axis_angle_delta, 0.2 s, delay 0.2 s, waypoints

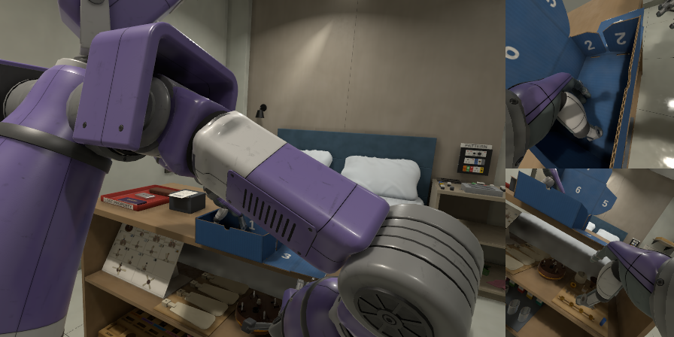R 365 -266 742, 43 25 -87, 87 16 47, 96, tips 17 9 125, 21 106 124, 4 149 106, -18 145 97. L 547 32 824, -11 11 -99, -70 70 16, 65, tips 15 -9 124, 21 -92 125, 4 -86 125, -12 -85 122. Base. Camera -211 -473 1192, 86 48 -15, 49 -87 6

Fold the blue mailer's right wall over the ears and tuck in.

right position: 4.5 0.2 -2.0; rotation: 0.06 0.73 -0.68 0.5; gripper: 9.6; thumb: 0.3 -0.3 0.0; index: 0.0 0.0 0.0; middle: 0.0 0.5 -0.4; ring: 0.0 -0.1 0.0
left position: -0.4 0.3 -1.4; rotation: 0.71 0.70 0.01 2.8; gripper: 6.6; thumb: 0.0 0.0 0.0; index: 0.1 0.1 0.1; middle: -0.1 -0.3 0.1; ring: 0.0 0.1 0.0
base: -0.1 0.0 0.0
